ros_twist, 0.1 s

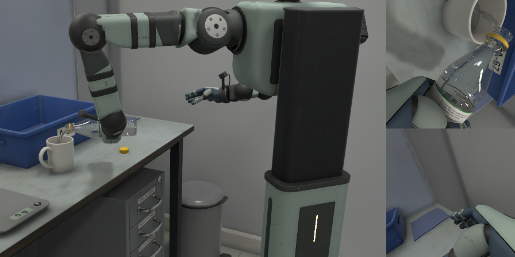R 517 89 147, 13 93 -35, 99 -14 0, 81, tips 13 -11 103, 17 90 104, 3 90 106, -11 90 102. L 358 426 132, 97 -17 17, -17 1 99, 32, tips 14 -15 103, 17 -63 104, 4 -56 107, -10 -64 102. Camera -1023 677 576, 89 -35 -31, -36 -93 2

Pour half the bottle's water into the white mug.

right_twist: {linear: {x: 0.000, y: 0.000, z: 0.000}, angular: {x: 0.00, y: 0.00, z: 0.00}}
right_gripper: {position: 0.081}
right_thumb: {thumb_x: 0.000, thumb_y: 0.000, thumb_z: 0.000}
right_index: {index_x: 0.000, index_y: 0.000, index_z: 0.000}
right_middle: {middle_x: 0.000, middle_y: 0.000, middle_z: 0.000}
right_ring: {ring_x: 0.000, ring_y: 0.000, ring_z: 0.000}
left_twist: {linear: {x: 0.000, y: 0.000, z: 0.010}, angular: {x: -0.12, y: 0.03, z: 0.00}}
left_gripper: {position: 0.017}
left_thumb: {thumb_x: 0.000, thumb_y: 0.000, thumb_z: 0.000}
left_index: {index_x: 0.000, index_y: 0.000, index_z: 0.000}
left_middle: {middle_x: 0.000, middle_y: 0.000, middle_z: 0.000}
left_ring: {ring_x: 0.000, ring_y: 0.000, ring_z: 0.000}
